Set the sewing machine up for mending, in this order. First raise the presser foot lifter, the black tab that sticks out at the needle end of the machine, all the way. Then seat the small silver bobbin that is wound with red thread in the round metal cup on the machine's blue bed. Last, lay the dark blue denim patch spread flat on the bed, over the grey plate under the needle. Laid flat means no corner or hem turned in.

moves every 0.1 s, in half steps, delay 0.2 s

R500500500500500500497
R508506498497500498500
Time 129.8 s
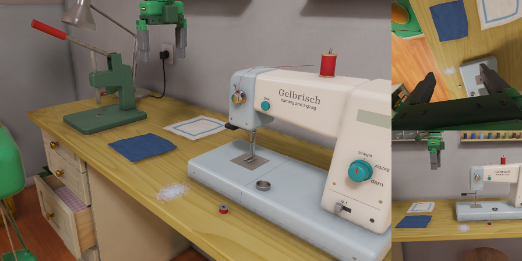C522 R477529449500600500580500560094e413437443

R521516497493498496493
R538530496489498491500
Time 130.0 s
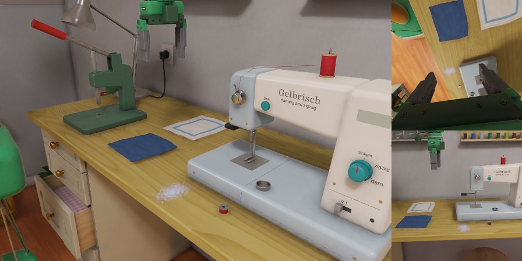C522 R477529449500600500580500560091e413437443

R553542496484496485492
R567550496479494481500
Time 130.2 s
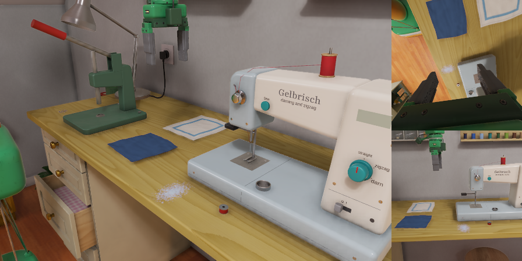C522 R480532449502600497579500561084e414438444

R575554494477494480491
R579556492475494479500
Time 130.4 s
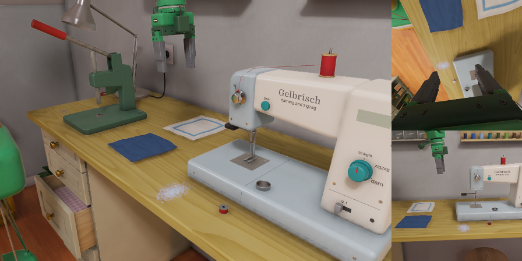C522 R486537449509599490578500562076e417441448

R576558492475494479494
R575554494476494478500
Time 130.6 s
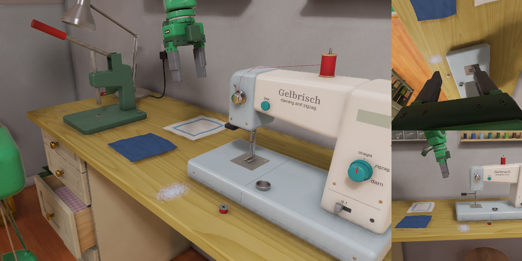C522 R495543448515597482577500564067e421447454

R571550494478496479497
R559538498483496482500
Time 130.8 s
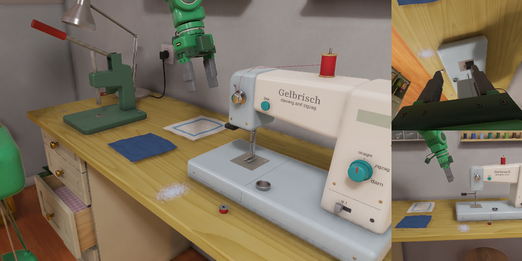C522 R503550447523594473575501566061e426454460

R539524499489496488500
R523512498494496491500
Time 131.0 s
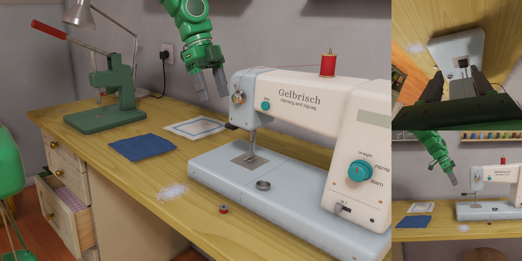C522 R510555447529590466575501567058e429461464

R510504499498498496500
hold
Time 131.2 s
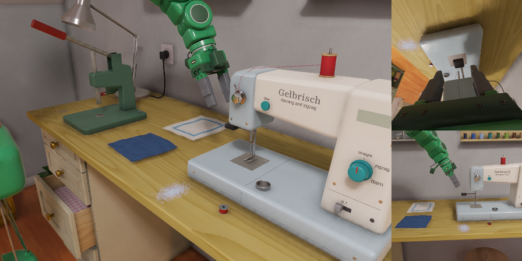C522 R514557447533587464574501568058e431466467

hold
R505512496
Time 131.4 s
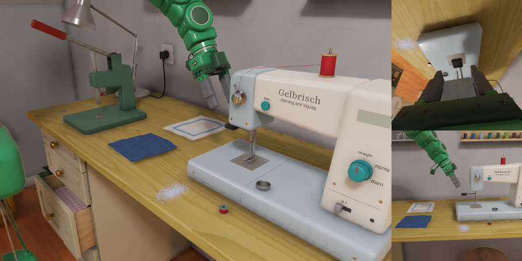C522 R514558446533587463573500568058e431467467

R511526490500500500495
R514540485
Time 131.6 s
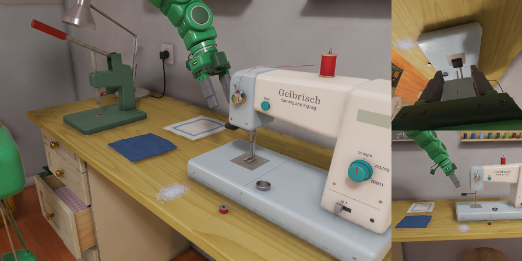C522 R515558446534587463573500568058e431467467

R516550482500500500494
R516548482
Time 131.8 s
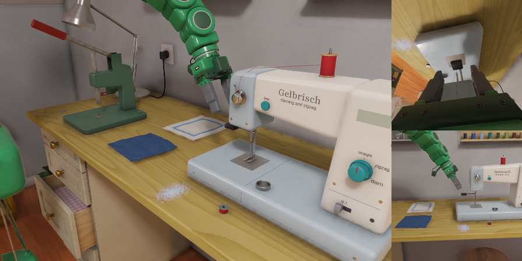C522 R516562445534587463574500568058e433469466

R515540484
R511532486
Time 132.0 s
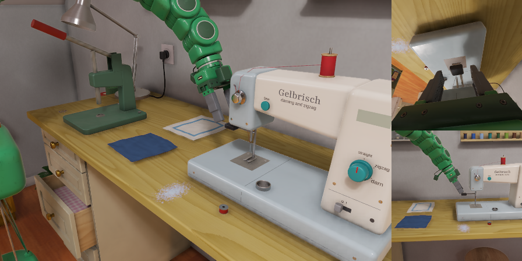C522 R518568443533587463574501568052e436473465

R509524489
R504514493
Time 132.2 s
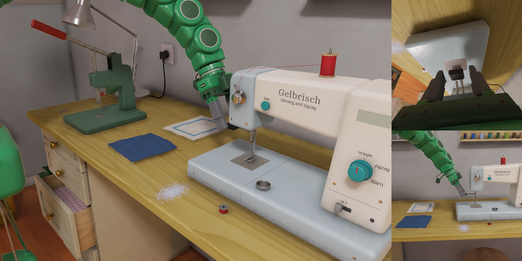C522 R520572441533587463574500568052e439476464

hold
hold
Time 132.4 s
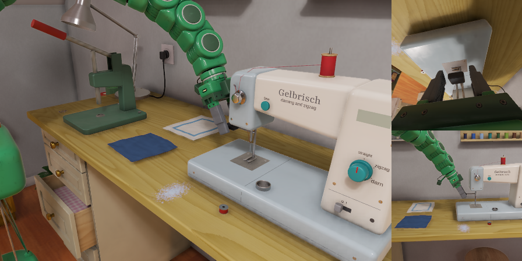C522 R521574440533587463574500568052e440478463

R500498500500498500474
hold
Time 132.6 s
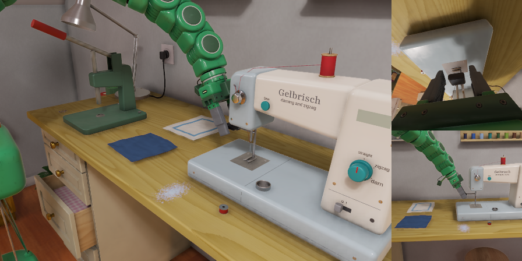C522 R520574440533587463574500568052e440479462

R500500500
hold
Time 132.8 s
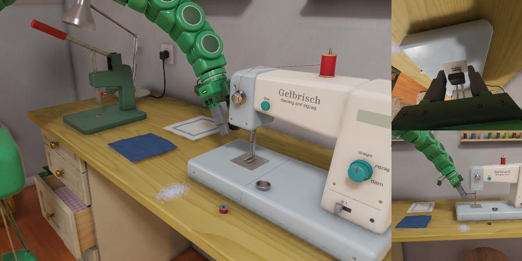C522 R521574440534587464573500568040e440478462

hold
hold
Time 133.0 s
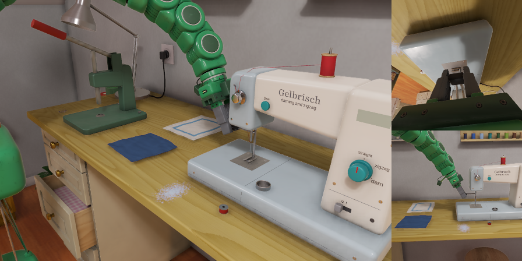C522 R520574440534587464573500568030e440478462

R501490498
R501480498
R501470498
R501466498
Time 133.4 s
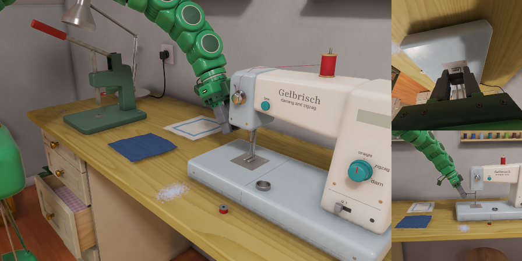C522 R520574440534587464573500568030e440478462

R501478498
hold
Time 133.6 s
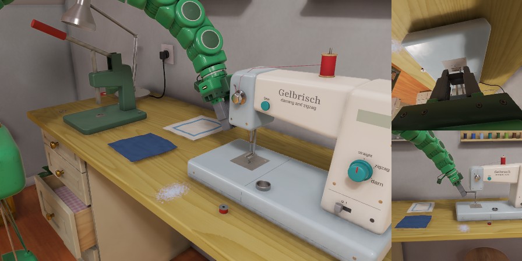C522 R520570440533587464573500568030e440477462

hold
R501496498499500497522
R501498498
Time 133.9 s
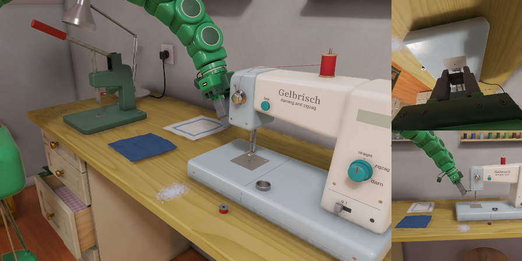C522 R520570440533587464573500568030e439475462

hold
hold
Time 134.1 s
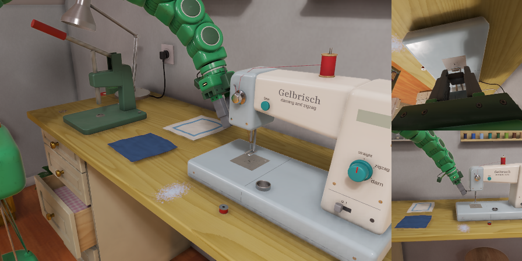C522 R521569440534587464573500568039e439475462

hold
R500500500
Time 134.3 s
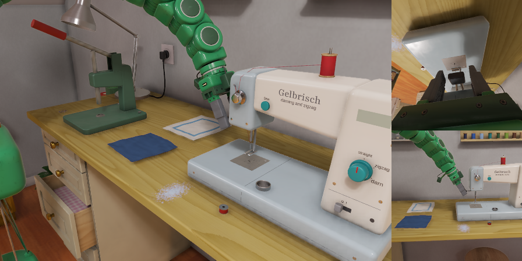C522 R521569440534587464573500568052e439475462

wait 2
R493484507
R485468512
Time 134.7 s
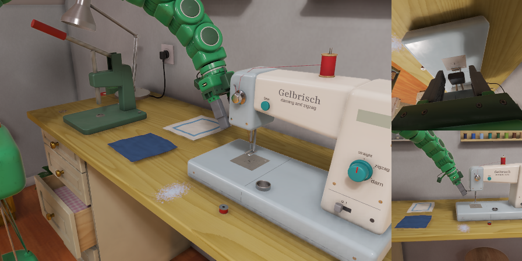C522 R521569440534587464573500568052e439475462

R472454513500498500500
R463450509499492502500
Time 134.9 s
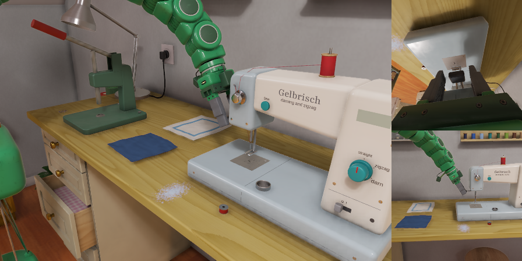C522 R520567441534587464573500568052e438474463

R463468495501482503500
R464494482501472503500
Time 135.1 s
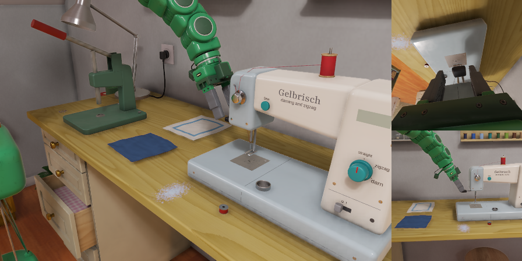C522 R516562442535587464572500570052e435470464

R461506472500466504500
R457512467500464504500
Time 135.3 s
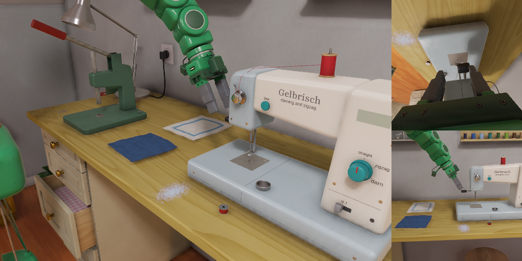C522 R512560441537587468566500575052e430465464

R461514465501464503500
R463516464501464503500
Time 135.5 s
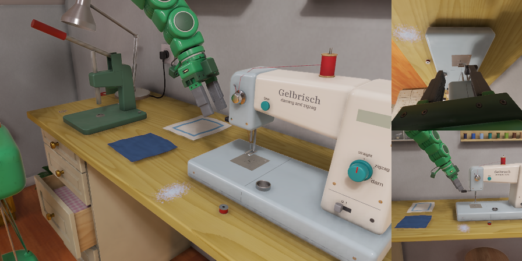C522 R508561438540587473554501584052e426462460

R468520460500464504500
R478522460500464504500
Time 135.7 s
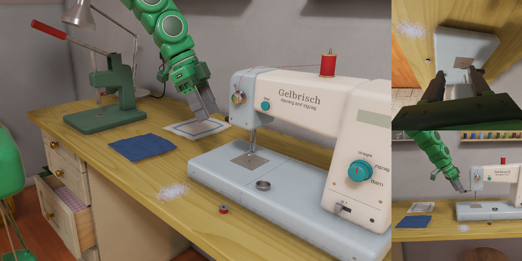C522 R504562434543588479542501591052e423459453

R484524459501466503500
R492522461501466503497
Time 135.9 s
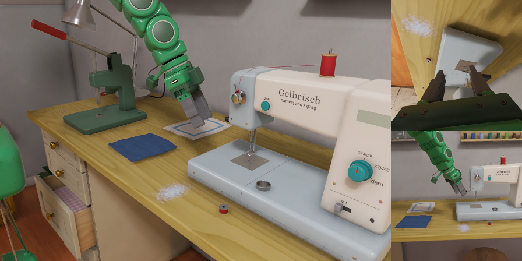C522 R501564429544588485529502596052e422457445

R498522463501464503500
R503522462501464503500
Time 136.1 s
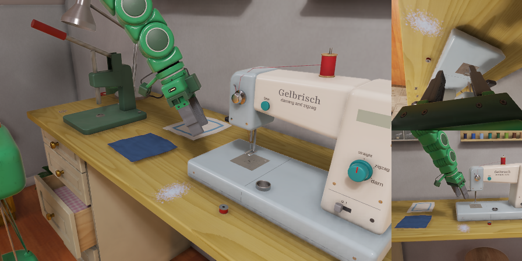C522 R499567425545589491516502599052e422457434

R509522461501464503500e504532388
R513524458501464503497e503542390
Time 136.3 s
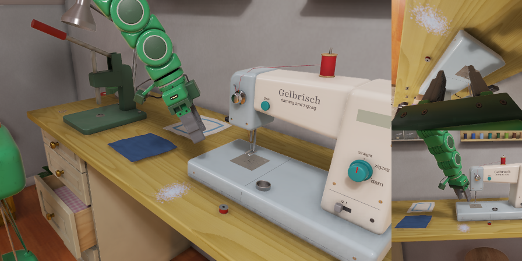C522 R499570420545589497502502600049e422459423

R516528458501464503500e505550403
R518530457499464502500e507552419
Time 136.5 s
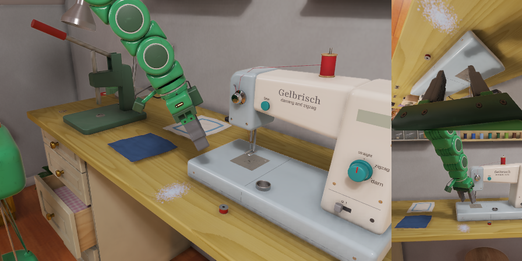C522 R500572416544590504488502599046e422462410

R521526456499464502500e505556429
R521526456499464502496
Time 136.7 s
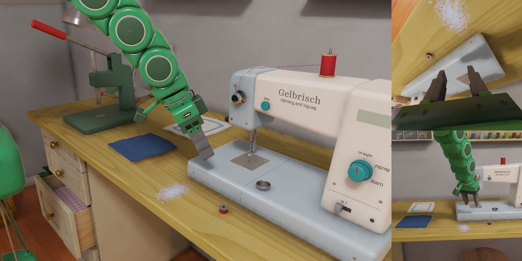C522 R502576411542590510475501597046e423468399

R519528455499464502500
R517532456499466502500
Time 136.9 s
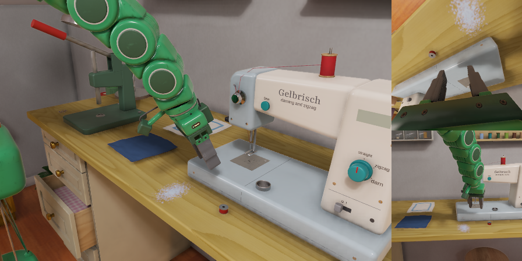C522 R504579406540590515462501592042e423474391

R516530458499468502500e530542494
R517524463499470502500e539528502
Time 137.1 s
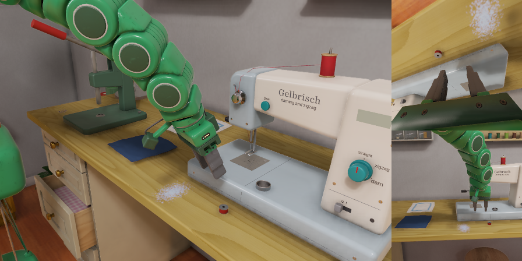C522 R506583400536591521449500586042e424482386

R514516471499478502500e534518503
R512510482498486499500e525510502
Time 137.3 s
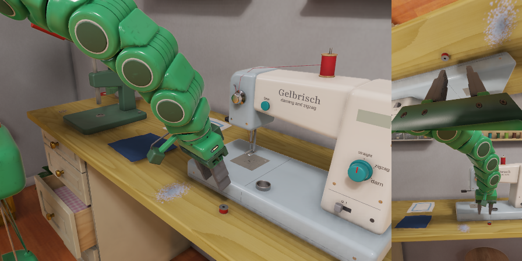C522 R507586395533591525440500580042e427487385

R504502493500492500500
hold
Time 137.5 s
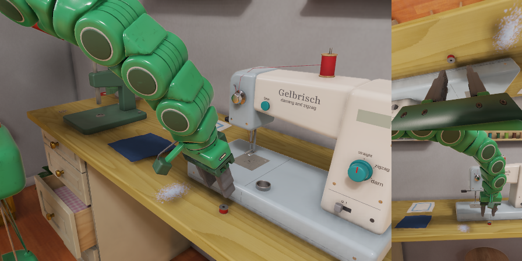C522 R509588392530591527434500575042e430490385

R502500501
hold
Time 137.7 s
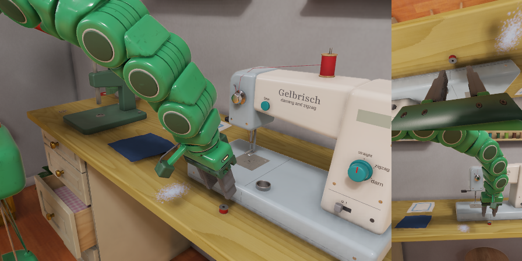C522 R509588392530591528432499573042e432490385

R500502500498500499495
R504514498
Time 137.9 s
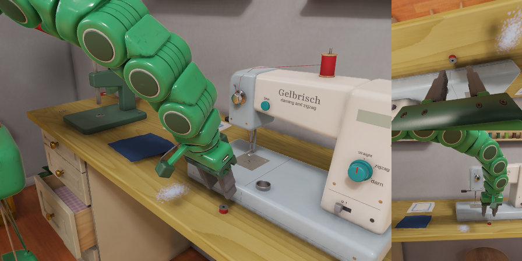C522 R509588392530591528432499573042e432490385

R508526495500500500497
R508532498
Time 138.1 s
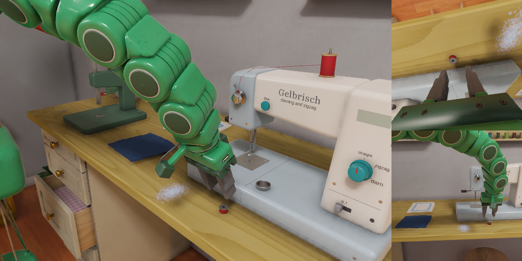C522 R509588392530591528432500573037e432490385

R510532499e520514499
R511528502
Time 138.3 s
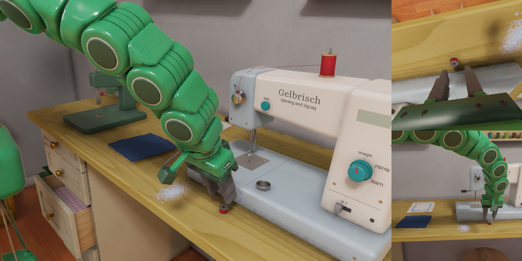C522 R510592392530591528432500573035e433493385

R504524505
R501514506
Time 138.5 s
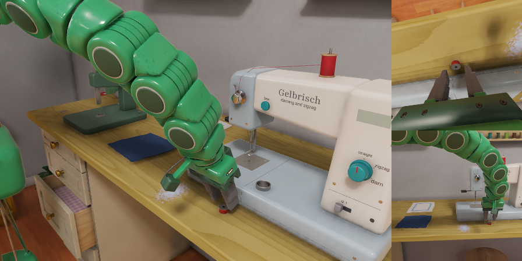C522 R511596391530591528432500573035e436495385

hold
hold
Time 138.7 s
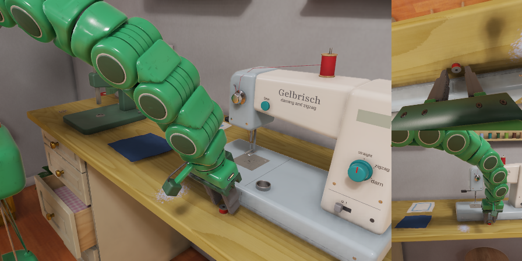C522 R512598392530591528432500573035e437496386

R500498500500500500480
hold
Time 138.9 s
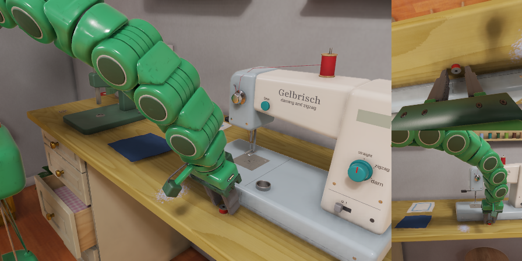C522 R512598392530591528432500573035e437497386

hold
hold
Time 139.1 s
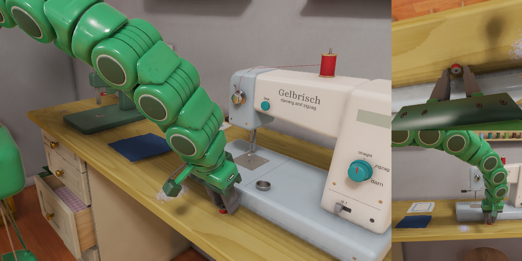C522 R512598392530591528432500573022e437496386

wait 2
R498486499
R498468496
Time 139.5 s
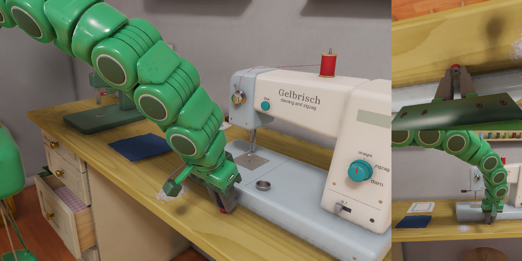C522 R512598392530591528432500573018e437496386

R497448493
R498432492
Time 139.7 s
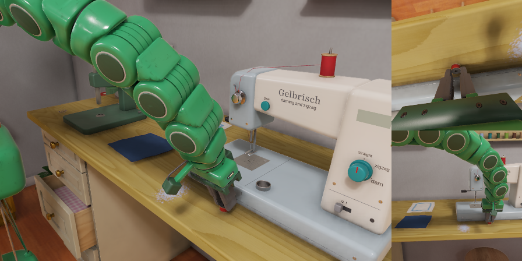C522 R512596392530591528432500573018e437496386

R512422496
R532426499
